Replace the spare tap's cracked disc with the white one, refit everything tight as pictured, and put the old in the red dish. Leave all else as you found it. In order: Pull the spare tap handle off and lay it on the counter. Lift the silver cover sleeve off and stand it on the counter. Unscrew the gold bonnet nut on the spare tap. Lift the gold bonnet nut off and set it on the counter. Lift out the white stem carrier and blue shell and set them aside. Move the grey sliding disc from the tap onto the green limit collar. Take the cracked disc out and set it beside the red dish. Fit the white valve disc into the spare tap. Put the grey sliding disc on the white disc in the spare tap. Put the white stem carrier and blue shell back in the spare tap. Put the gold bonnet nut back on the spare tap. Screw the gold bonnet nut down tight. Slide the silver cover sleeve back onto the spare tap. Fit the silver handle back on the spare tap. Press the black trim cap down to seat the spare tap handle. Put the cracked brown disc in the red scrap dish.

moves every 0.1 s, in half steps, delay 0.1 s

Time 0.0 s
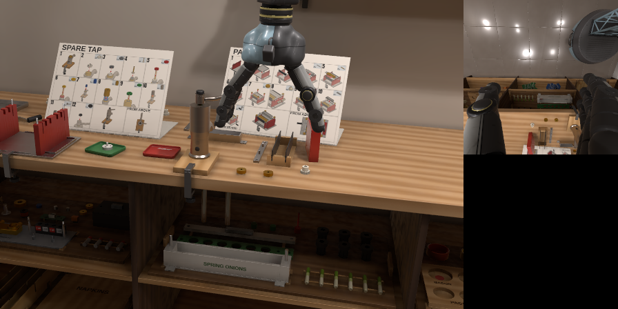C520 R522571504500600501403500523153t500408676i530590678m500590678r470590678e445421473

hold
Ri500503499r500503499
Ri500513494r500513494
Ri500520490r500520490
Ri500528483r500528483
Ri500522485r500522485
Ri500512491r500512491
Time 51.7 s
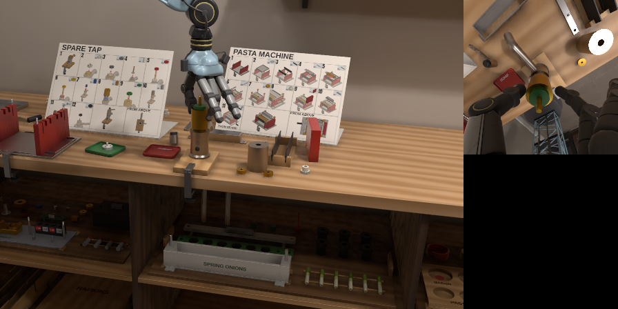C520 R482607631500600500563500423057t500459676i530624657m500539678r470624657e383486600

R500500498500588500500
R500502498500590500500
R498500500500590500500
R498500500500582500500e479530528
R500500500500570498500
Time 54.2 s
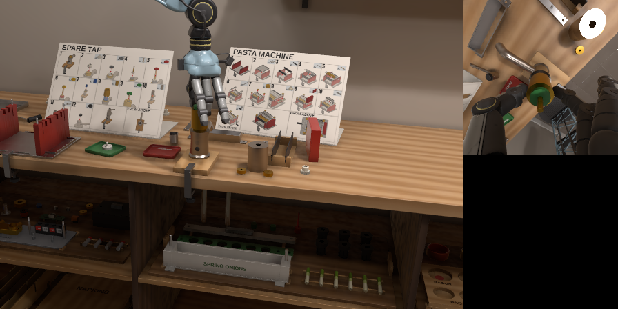C520 R481607631500600500548500412044t500465676i530611668m500531678r470609669e380488603

R502500500500406500500i500495503r500492505e519478474
R500498500500406500500i500494503r500492505
R500500502500406500500
R500500500500406500500
R500500502500406500500i500495502r500498501
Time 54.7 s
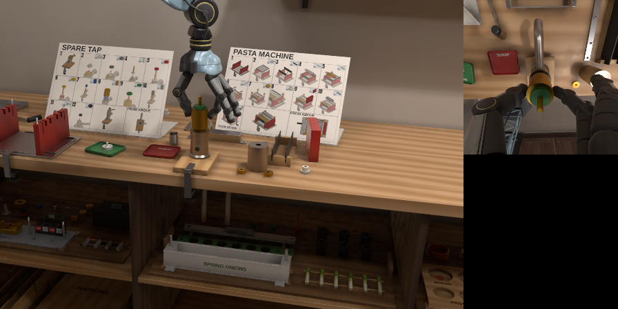C520 R481607631500600500598500481044t500464676i530601674m500531678r470599675e387482595

R500500502500406500500
R500500502500408500500i500495502
R500500500500408500500e519488474
R500500500498406500500
R498500500498406500500
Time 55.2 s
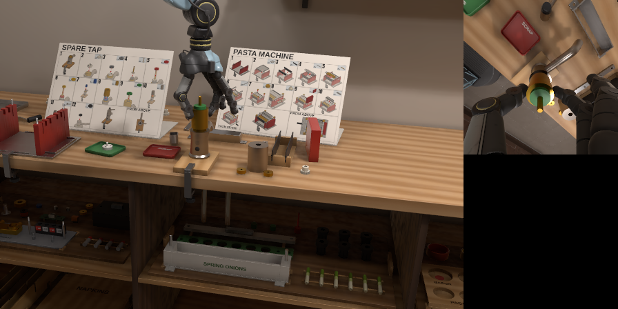C520 R481607631500600500578500563044t500464676i530595676m500531678r470598676e393477587

R498500500500406500500
R498500500500406500500
R498500500500406500500
R498500500500406500500
R498500500500404500500
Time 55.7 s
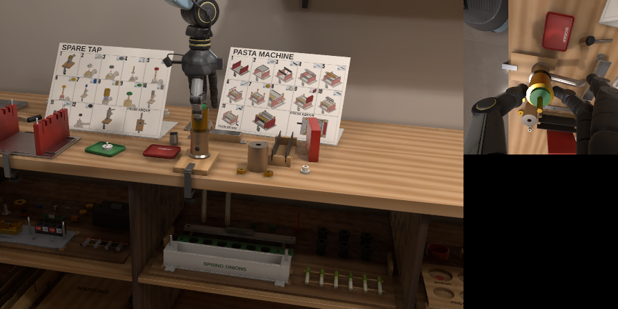C520 R481607631500600500501500600044t500464676i530595676m500531678r470598676e400474578

R498500498500402500500
R498500498500402502500
R498500498498402502500e525498474
R498500498498404500500
R498500498500410500500
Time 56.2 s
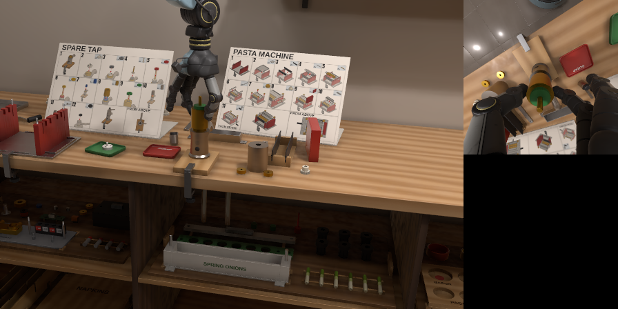C520 R481606631500600500421500562044t500464676i530595676m500531678r470598676e407473570

R498500498500422500500
R500502498500440500500
R500500498500470500500
R500500498500492500500
hold
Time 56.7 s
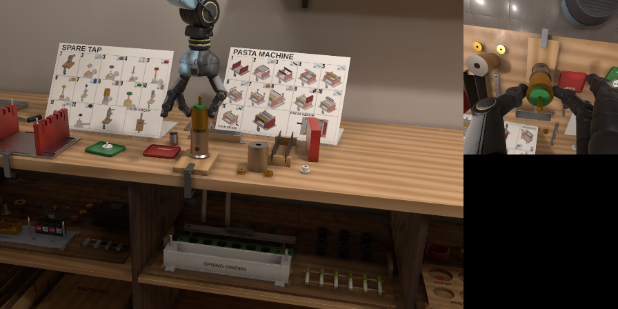C520 R481606631500600500401500513044t500464676i530595676m500531678r470598676e412472564

hold
R500502498500502500500t500509498m500486496
R500502498500504500500t500502499m500497499
R500500498500502500500t500499500m500501500
R498500498500504500500
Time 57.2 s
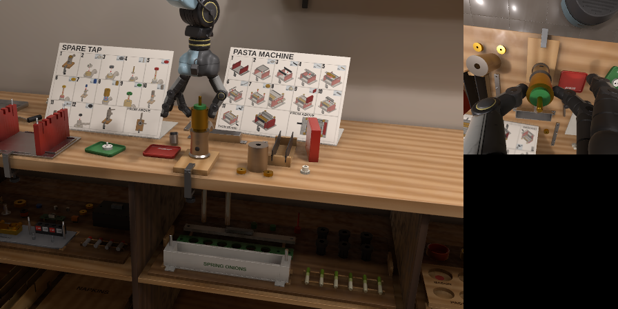C520 R481606631500600500401500514045t500464676i530595676m500532678r470598676e412472564

R498500500500524500500t500499500
R500500502500550500500t500499500m500501500
R500500502500576500500t500496500m500503500
R500500502500592500500t500495500i500512494m500506500r500511494
R500500502500596500500i500520489r500516490e470502535
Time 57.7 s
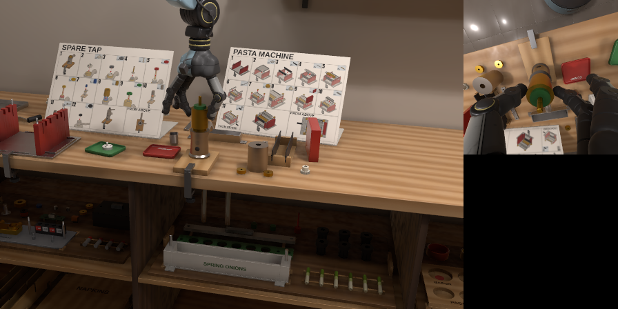C520 R481607631500600500416500554051t500461676i530595676m500535678r470598675e409472567

R500500502500594500500t500499500i500520488m500503500r500516490
R500498502500594500500i500516489r500514490
R502498500500596500500t500501500i500511491r500512490
R502500500500596500500i500508493r500509493
R500502500500596500500r500506495
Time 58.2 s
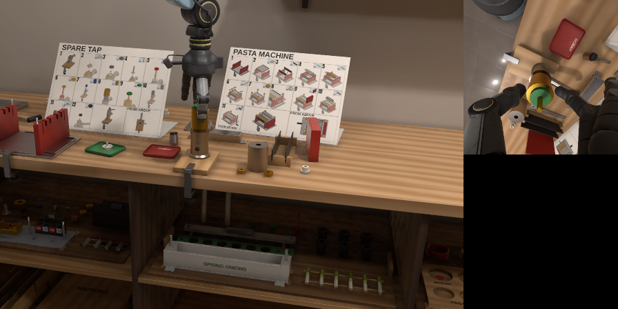C520 R481606631500600500490500599057t500459676i530621660m500539678r470620661e402473575

R500500500500594498500i500503498e468510535
R500498500500594498500
R500498500500594500500
R502500498500592500500
R502502500500592500500
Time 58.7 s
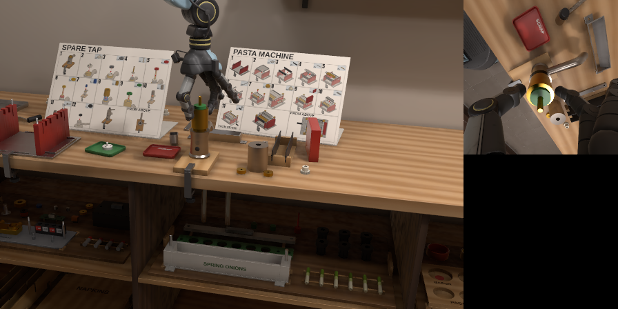C520 R481606631500600500571500571057t500459676i530625657m500539678r470625657e395476584

R500500500500594500500
R500498498500594500500e472518533
R500500498500592500500
R500500500502592500500
R500500500500594498500
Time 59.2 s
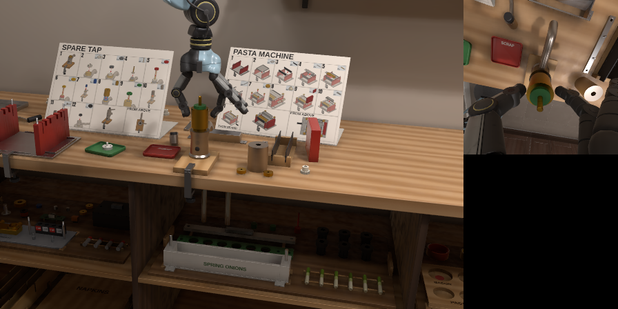C520 R481606631499600500600501491057t500459676i530625657m500539678r470625657e389481592

R500500498500594500500
R498500500500592500500e474524534
R500500498500592500500
R500500500500594500500
R500500500500592500500
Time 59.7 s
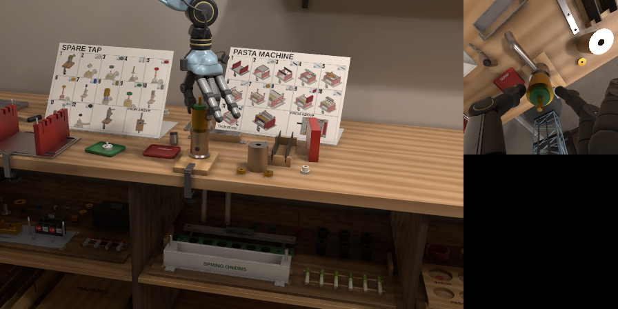C520 R481606631499600500557500418057t500459676i530625657m500539678r470625657e382486600

R498500500500590498500
R498500498500588498500e477530530
R498500500500588500500
R500502500500582500500
R500500500500570500500
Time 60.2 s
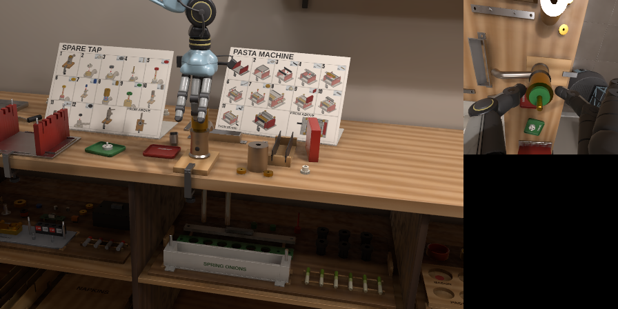C520 R481607631500600500477500403057t500459676i530625657m500539678r470625657e376493608

R498500498500548500500
hold
R500500500500504500500
hold
hold
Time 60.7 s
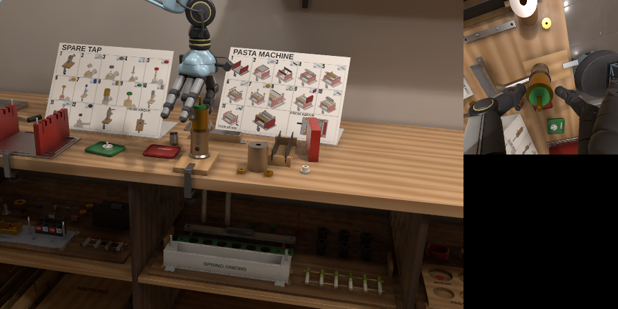C520 R481607631500600500450500414057t500459676i530625657m500539678r470625657e375496610

R500500500500498500500t500504500m500496500
R500500502500496500500t500505500m500495500
Rt500505500m500495500
R500500500500500500500t500505500m500495500
R500500498500502500500t500501500m500495500
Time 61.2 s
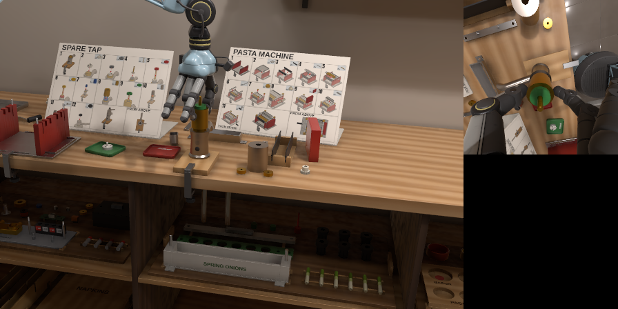C520 R481607631500600500451500413048t500463676i530625657m500534678r470625657e375496610

Rm500499500
R500500500500486500500t500509498i500498502m500487497r500498502
R500500500500460500500t500518495i500494505m500476492r500494505e505490492
R500498500500436500500t500523493i500491508m500468488r500492507
R500498500500420500500i500492507r500492506
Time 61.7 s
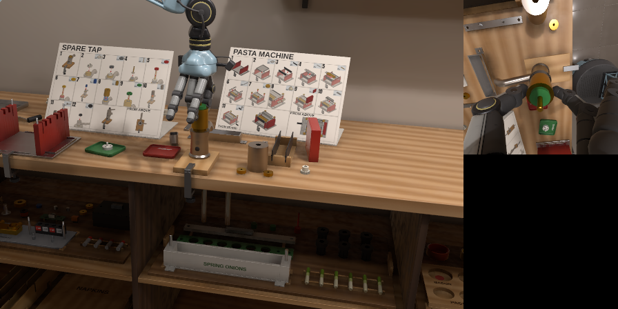C520 R481607631500600500468500405044t500464676i530621660m500531678r470621660e375496610

R500498500500412500500t500522493i500492506m500468488r500492506
R502498500500410500500i500492506r500492506e519474474
R502498500500410500500r500492505
R502496500500408500500i500498501r500492505
R502498500500406500500
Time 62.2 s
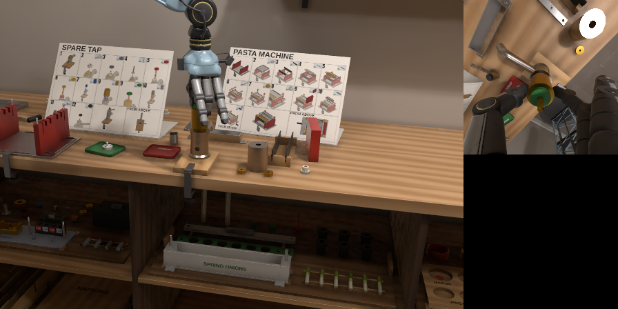C520 R481607631500600500548500412043t500465675i530609670m500531678r470608670e380489603

R502498500500406500500r500493504
R500496500500406500500i500497502r500493504e521478474
R502496500500406500500i500495503
R500496500500406500500
R500496500500406500500
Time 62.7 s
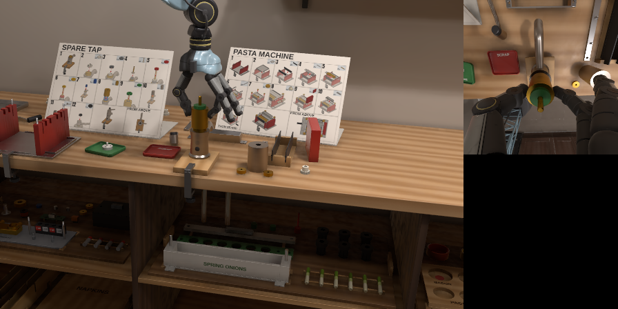C520 R481607631500600500596500473043t500465675i530606672m500531678r470600674e386482595

R500496502500408500500
R500496502500408500500i500498501r500498500
R500496500500406500500
R500496500500406500500t500522494i500498501r500498501
R500496502498406500500i500498501r500497501e521490474
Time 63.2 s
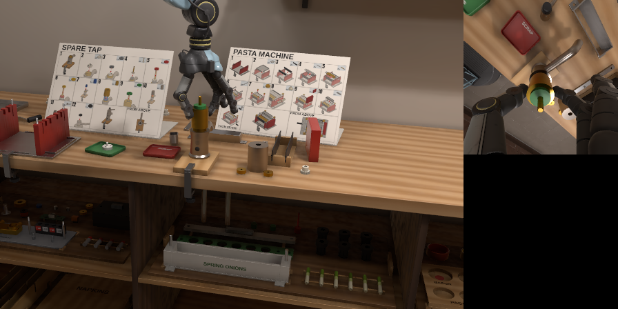C520 R481606631500600500577500563043t500465675i530602674m500531678r470597675e393477586

R500496502498406500500
R498496500500406500500
R498496500500406502500
R498496500500406502500
R498496500500406500500
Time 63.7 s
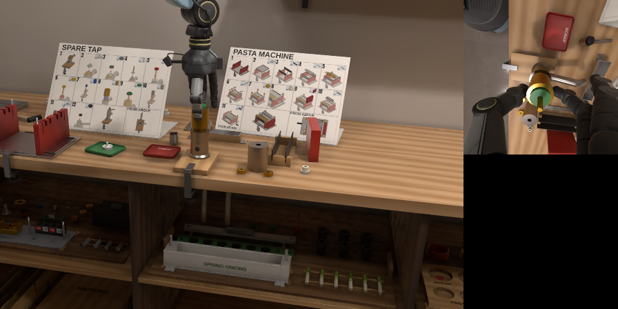C520 R481606631500600500501500600043t500465676i530600674m500531678r470594676e400474578

R498496500500406500500e521492474
R498496500500406500500
R498498500500408500500
R498496498500408500500
R498496498500408500500
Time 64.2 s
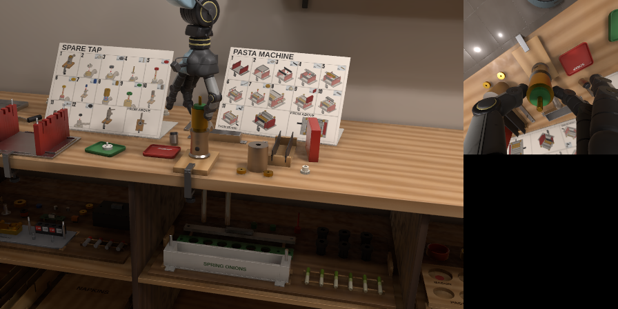C520 R481606631500600500424500565043t500465676i530600674m500531678r470594676e406472570

R500498498500418500500
R500500498500436500500
R500500500500464500500
hold
hold
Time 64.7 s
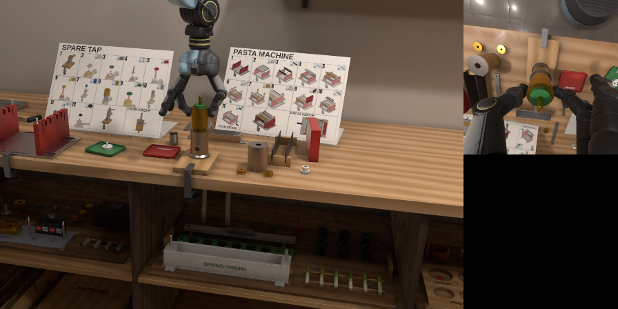C520 R481606631500600500401500513043t500465676i530600674m500531678r470594676e412472564

hold
R500488500
R498474500
R500454500
R500438500
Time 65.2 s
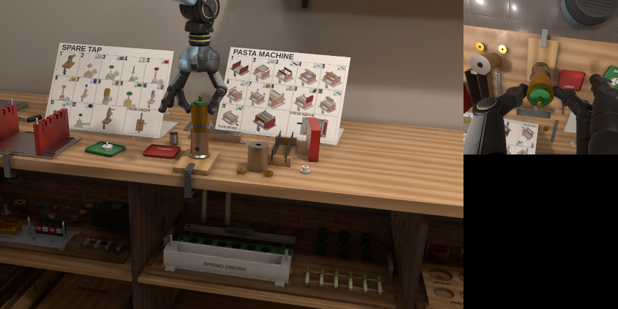C520 R480602631500600500401500514043t500465676i530600674m500531678r470594676e411471563

R500430500
R500426500498506500500e475478491
R506426503498526500500e474484499
R516428506500546500500e479490504
R533452509500556502500e496508516
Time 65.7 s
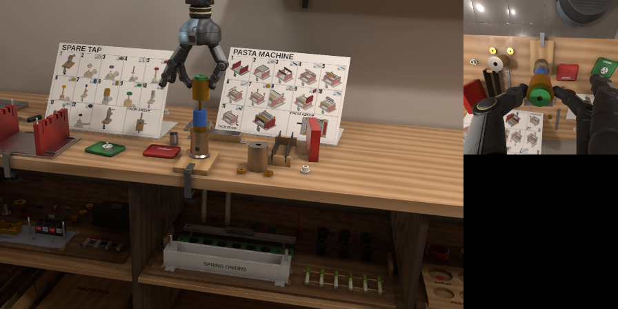C520 R482583632501600500404501526043t500465676i530600674m500531678r470594676e405465560

R551480515500558502500
R568516523500558500500
R578542524500560500500
R576562524500562500500
R568578521500564498500
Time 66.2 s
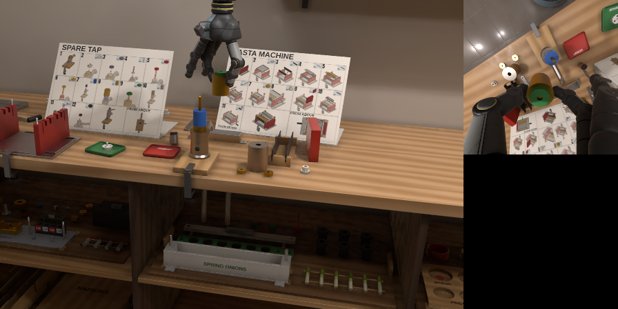C520 R497584636499600500432500573043t500465676i530600674m500531678r470594676e411474568

R551590515500564498500
R533598509502564498500
R517604506502560498500
R506606503500558498500
R498604500500556498500
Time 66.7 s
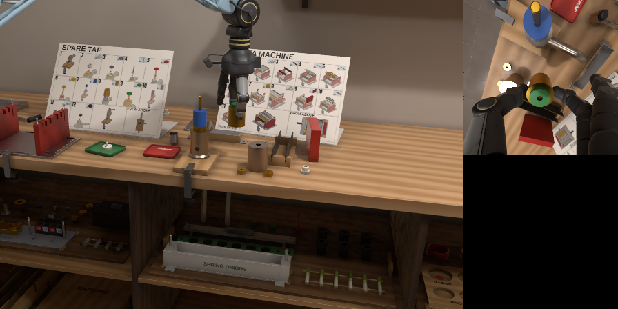C520 R508610640499600500483500599043t500465676i530600674m500531678r470594676e420493580

R498598498500550498500
R500580498500538498500
R500560500502526498500e500530522
R498538500502514498500e499518514
R498522500
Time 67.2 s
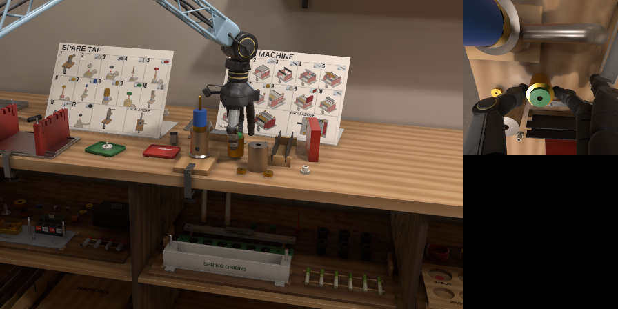C520 R508630640499600500519500598043t500465676i530600674m500531678r470594676e422504587

R498512498
hold
R500500500
hold
hold
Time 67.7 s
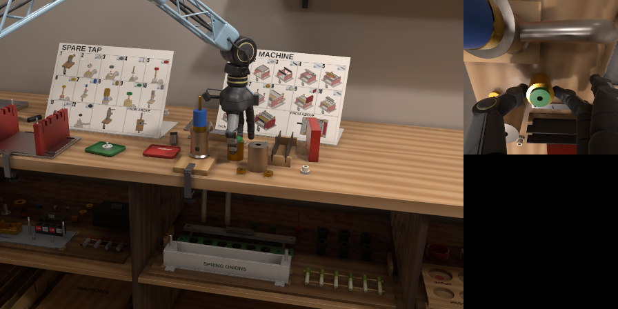C520 R508633640500600500521500598043t500465676i530600674m500531678r470594676e422506588

hold
R498500500500498500500t500511497m500483495
R498500500500496500500t500500499m500499500
R500500500500500500500t500499500m500501500
hold
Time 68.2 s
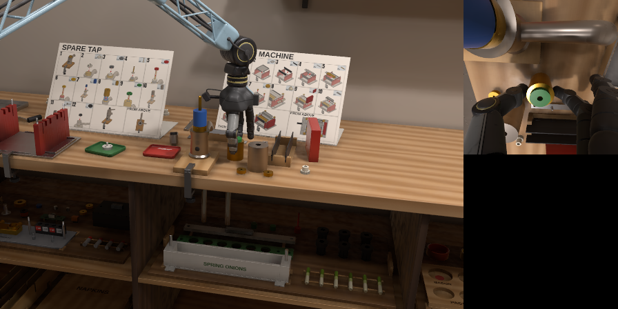C520 R507633640500600500519500598045t500464676i530600674m500532678r470594676e422506588

R500500500500502500500t500499500
R500498500m500501500
R500490500t500495500i500502499m500504500r500502499
R500476500t500493500i500513492m500508500r500515492
R498454500t500494500i500518488m500506500r500520489
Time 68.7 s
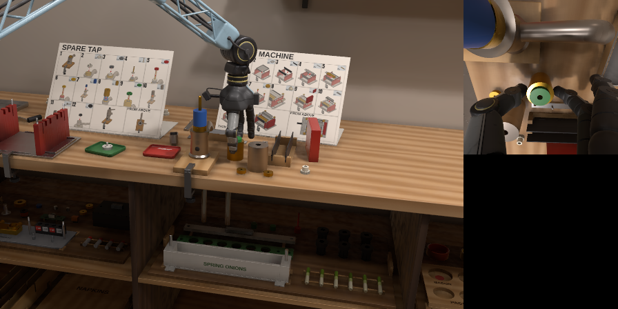C520 R508632640500600500521500598052t500461676i530601674m500536678r470595676e422505588

R496432500t500498500i500518487m500503500r500517490
R486414495502500500500r500514490
R473406489504500498500i500508494r500511491
R457406486504500498500i500505496r500509493
R445410484504500500500
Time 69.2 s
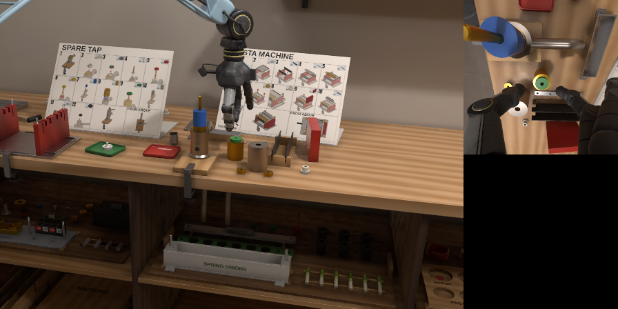C520 R504612638501600503521497598060t500457676i530623658m500540678r470620660e416493583

R442414482r500503498
R442414480502500500500
R442416482504500500500
R446422482e445438466
R455440483502500502500e455454473
